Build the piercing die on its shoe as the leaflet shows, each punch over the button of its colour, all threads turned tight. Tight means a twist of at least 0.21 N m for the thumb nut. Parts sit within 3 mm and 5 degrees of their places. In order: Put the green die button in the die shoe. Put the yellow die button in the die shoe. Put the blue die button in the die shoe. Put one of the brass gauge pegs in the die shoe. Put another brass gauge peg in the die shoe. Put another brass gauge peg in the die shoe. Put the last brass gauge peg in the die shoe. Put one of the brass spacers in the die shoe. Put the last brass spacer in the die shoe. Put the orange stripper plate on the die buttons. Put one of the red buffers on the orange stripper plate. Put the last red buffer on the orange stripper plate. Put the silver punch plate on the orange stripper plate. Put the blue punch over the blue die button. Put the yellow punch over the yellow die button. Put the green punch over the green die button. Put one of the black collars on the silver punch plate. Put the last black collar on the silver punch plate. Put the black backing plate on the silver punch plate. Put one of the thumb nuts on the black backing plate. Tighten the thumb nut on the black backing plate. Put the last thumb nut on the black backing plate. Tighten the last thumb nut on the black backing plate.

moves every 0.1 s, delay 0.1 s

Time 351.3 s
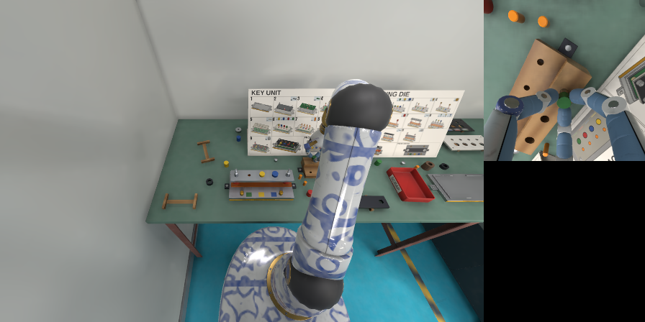C552 R580654378500600500497500600015t500483646i513508647m488507647e550549315

Rm512493493
hold
hold
R500496500i488492493
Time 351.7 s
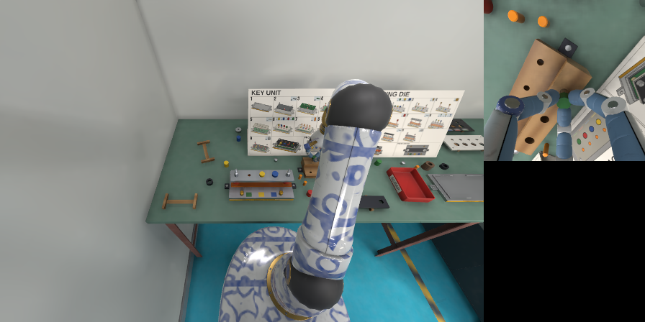C552 R580654378500600500497500600013t500485646i512507646m488507646e550549315

R500491500
R500485500
R500480500
R500473500
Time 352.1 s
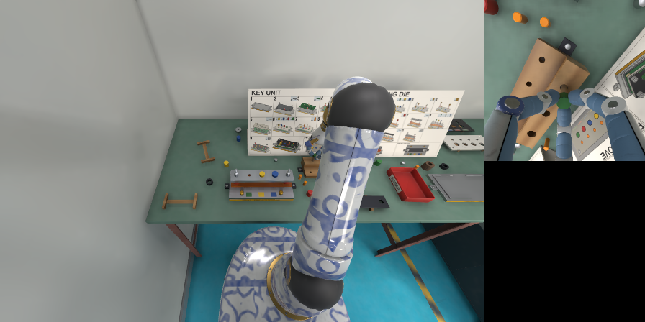C552 R580650378500600500497500600013t500485646i512507646m488507646e550548314

R499466499
R492462496
R481461493
R467470488
